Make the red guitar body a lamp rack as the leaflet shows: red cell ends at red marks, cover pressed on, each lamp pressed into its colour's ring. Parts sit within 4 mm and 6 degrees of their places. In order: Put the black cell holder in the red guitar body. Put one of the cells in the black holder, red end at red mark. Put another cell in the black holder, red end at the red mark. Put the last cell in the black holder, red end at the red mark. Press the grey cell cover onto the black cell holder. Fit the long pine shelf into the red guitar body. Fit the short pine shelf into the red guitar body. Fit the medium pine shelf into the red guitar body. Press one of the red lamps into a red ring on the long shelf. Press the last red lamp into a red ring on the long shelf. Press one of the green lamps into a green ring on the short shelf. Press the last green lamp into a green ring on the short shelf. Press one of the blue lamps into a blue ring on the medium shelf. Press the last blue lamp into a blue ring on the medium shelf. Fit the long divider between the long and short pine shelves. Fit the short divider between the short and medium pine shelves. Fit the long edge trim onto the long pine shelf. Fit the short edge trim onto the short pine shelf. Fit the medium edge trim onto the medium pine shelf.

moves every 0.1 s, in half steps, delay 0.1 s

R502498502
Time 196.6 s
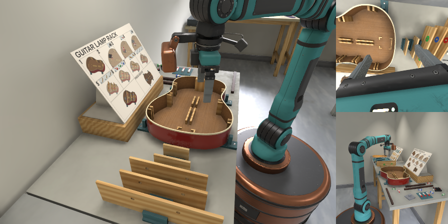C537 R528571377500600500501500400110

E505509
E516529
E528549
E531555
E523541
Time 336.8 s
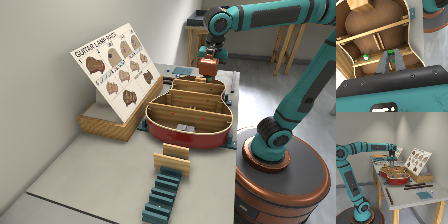C537 R547596440502600506594500467015

R503596497
R502572499
R502540499
hold
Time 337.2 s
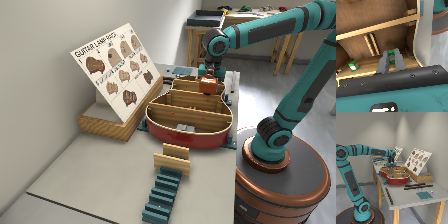C537 R547613439502600506595500470015

R503504501
hold
hold
hold
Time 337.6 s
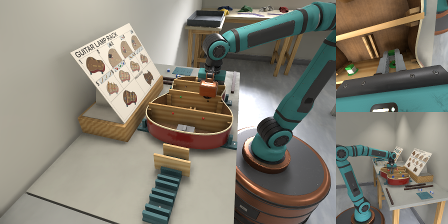C537 R547616439501600505595500470015

hold
hold
R501498502
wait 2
R501498497
R500498494
R498498488
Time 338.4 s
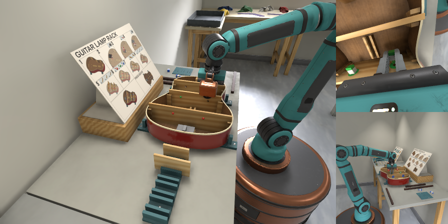C537 R547616439501600506595500470015

R498498486
R498498486
R498498486
R498498486
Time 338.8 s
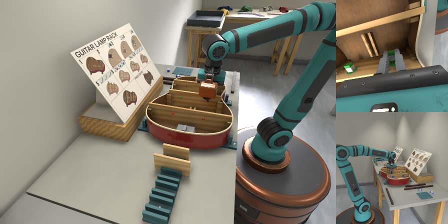C537 R547616437501600506595500470015

R498498486
R498498486
R496498487
R496498489
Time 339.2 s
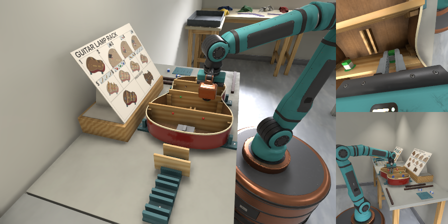C537 R546616435501600506595500470015

R502498499500500500500
hold
R502500499498500501500
hold
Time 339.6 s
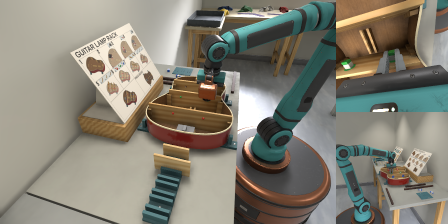C537 R546616435502600506595500470015

hold
hold
R502498499500500500500
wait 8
R502498499500500500510
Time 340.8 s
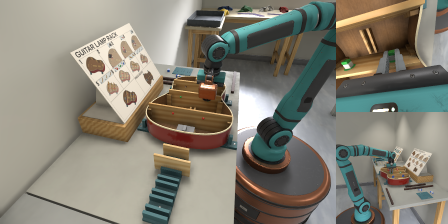C537 R546616435502600506595500470015

hold
hold
hold
R503486501
